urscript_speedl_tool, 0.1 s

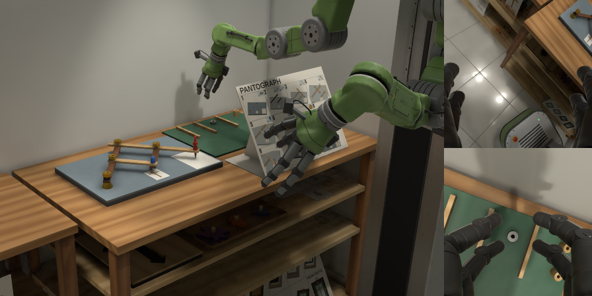R -41 667 2209, -25 90 35, 45 -21 87, 34, tips 18 -25 147, 18 25 147, -18 25 147, -18 -25 147. L 120 497 1158, -62 73 29, 8 -31 95, 126, tips 18 74 147, 18 -74 147, -18 -74 147, -18 74 147. Base. Camera 809, 1 38 93, 100 -2 0

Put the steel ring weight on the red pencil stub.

speedl(in_tool([-0.067, 0.029, 0.100, 0.37, 0.10, 0.47]), a=5) # right
rq_move(187) # right
set_thumb([0.000, 0.000, 0.000]) # right
set_index([0.000, 0.000, 0.000]) # right
set_middle([0.000, 0.000, 0.000]) # right
set_ring([0.000, 0.000, 0.000]) # right
speedl(in_tool([0.000, 0.000, 0.000, 0.00, 0.00, 0.00]), a=5) # left
rq_move(0) # left
set_thumb([0.000, 0.000, 0.000]) # left
set_index([0.000, 0.000, 0.000]) # left
set_middle([0.000, 0.000, 0.000]) # left
set_ring([0.000, 0.000, 0.000]) # left
set_base([0.000, 0.000, 0.00])
